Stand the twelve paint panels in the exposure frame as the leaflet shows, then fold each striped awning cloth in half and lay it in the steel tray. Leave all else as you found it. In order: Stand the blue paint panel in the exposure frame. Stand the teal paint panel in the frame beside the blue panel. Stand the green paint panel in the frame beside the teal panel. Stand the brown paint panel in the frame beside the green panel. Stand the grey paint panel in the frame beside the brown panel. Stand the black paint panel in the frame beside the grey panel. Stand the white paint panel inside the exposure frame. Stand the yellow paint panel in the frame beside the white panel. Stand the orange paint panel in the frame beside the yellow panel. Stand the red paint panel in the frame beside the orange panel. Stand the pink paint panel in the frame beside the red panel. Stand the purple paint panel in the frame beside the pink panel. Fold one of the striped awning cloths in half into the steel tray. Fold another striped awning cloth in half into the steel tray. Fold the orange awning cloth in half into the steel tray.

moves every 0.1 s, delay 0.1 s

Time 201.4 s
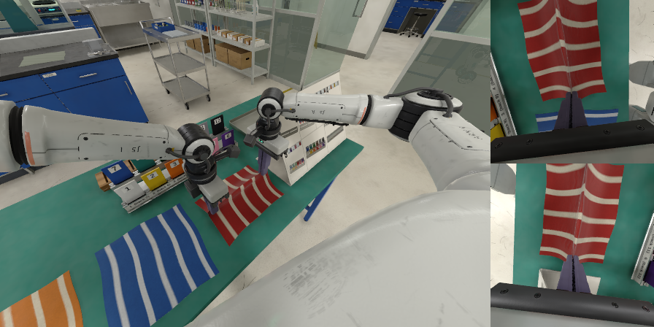C547 R515621351500600500432500574002e586548326 L475621314500600500567500426002e424519272 E473548

R499482499 L499483499
R498482499 L498482498
R498483498 L498483498
R498483498 L498483498
R499483499 L498483498
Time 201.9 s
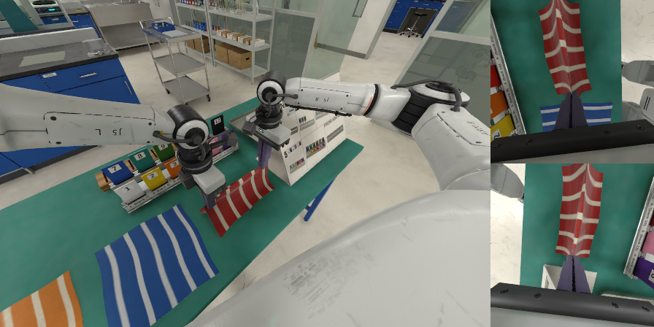C547 R514611350500600500432500574002e586544326 L474611313500600500567500426002e422513270 E473548

R499483499 L498483498
R498482498 L498482498
R498482498 L498482499
R498483499 L498483499
R499483499 L499483498
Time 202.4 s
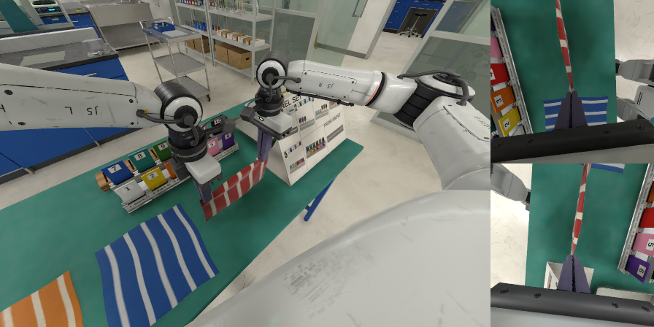C547 R513601349500600500432500574002e585541327 L473601312500600500567499426002e420508267 E473548

R499483498 L498483498
R498483498 L498483498
R498486499 L499486499
R499490499 L499490499
hold
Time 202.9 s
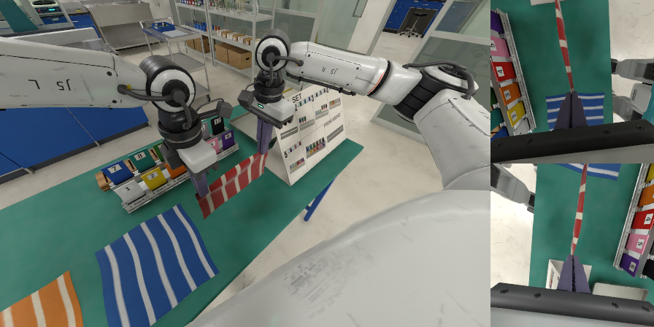C547 R512592348500600500432500574002e584538328 L472593312500600500567499426002e418504265 E473548

R500499500
L500500500
hold
hold
hold
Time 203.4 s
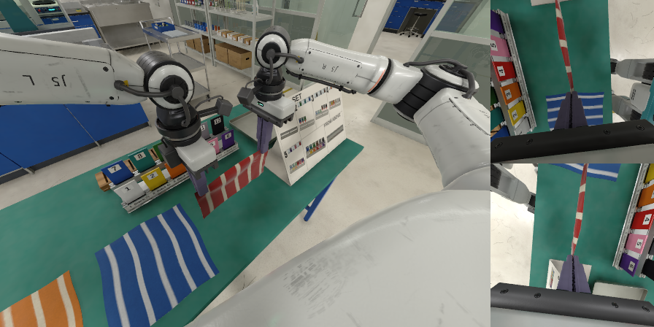C547 R512592348500600500432500574002e584537328 L472592311500600499567499426002e418503264 E473548

hold
hold
hold
hold
hold
